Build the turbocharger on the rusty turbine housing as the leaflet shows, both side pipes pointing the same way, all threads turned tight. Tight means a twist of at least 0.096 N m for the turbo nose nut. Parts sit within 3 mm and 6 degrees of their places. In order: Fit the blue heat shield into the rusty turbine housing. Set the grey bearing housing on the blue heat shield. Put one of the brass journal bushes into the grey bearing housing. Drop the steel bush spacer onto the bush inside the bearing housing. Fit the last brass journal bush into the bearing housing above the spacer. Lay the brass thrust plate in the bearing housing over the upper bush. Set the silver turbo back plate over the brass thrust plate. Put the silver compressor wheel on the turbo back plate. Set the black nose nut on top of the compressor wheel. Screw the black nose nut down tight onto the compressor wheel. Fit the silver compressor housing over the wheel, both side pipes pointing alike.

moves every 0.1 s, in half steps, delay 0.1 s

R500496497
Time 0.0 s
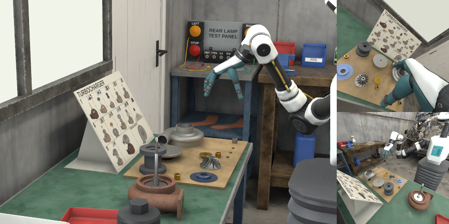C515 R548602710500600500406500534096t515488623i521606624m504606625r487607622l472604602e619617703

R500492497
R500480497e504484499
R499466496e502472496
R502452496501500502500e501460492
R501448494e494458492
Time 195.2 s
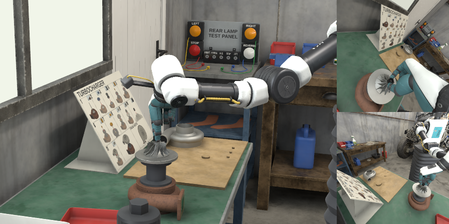C515 R495612619500600500490500600004t513533624i516559626m507545563r490543556l478542551e574571617

R504494498498526501500t501502500i500498500
R503496497t500498500i500502500
R504496498497498499500t500496500i499503500
R504496498499488498500t501493500i500508499m500500502r500499501l500499501
R504498498500470500500t501495500i499508499r500499502
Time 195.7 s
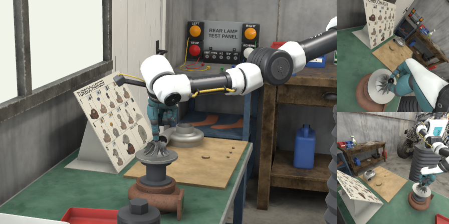C515 R495611619500600500510500600008t513531624i515562626m507545563r490543556l478542551e570561616

R504498498500454500500i500505499m500499507r500498506l500499504
R506498499500448500500t501500500i500501500m499500506r500499504l501499504
R504494500500446500500m499500506r500499507l501499506
R504496498501430502500r500499505
R504498498501410502500m500500502l501499504
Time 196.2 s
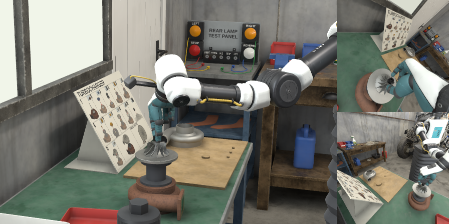C515 R495611619500600500473500596015t514526624i515569625m506544570r490541562l478540556e578578618

R504498498500396500500m500500502l500500502
R503494501500390500500m500500502r500500501
R503494501501386502500m500500502
R503496501501386502500
R502496499500384500500m500500501
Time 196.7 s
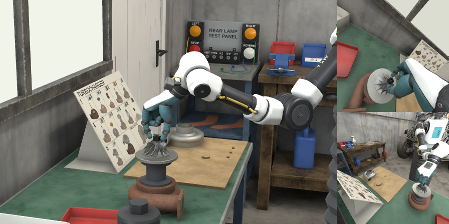C515 R495612619500600500408500539015t514526624i515568625m506544573r490540566l478539559e589595628

R501496497500384500500
R503496497500384500500
R504496498500384500500
R504494498499384498500
R502494499497384499500
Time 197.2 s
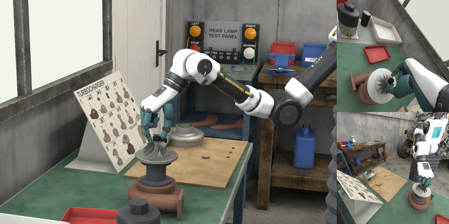C515 R495612619500600501418500442015t514526624i515568625m506544574r490540566l478539559e584596648

R502496499497392499500
R503494501497402499500
R504494500499416498500
R504494500500450500500
R504496498500480500500
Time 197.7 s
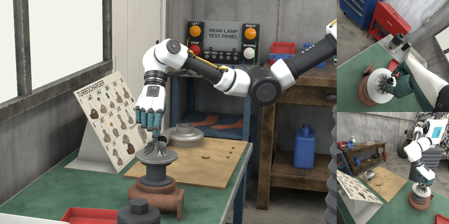C515 R495612619500600500494500400015t514526624i515568625m506544574r490540566l478539559e570580651

R504496500
hold
hold
R502496499500498500500t501511500i501489500
R502496499500492500500t501504499i500496499
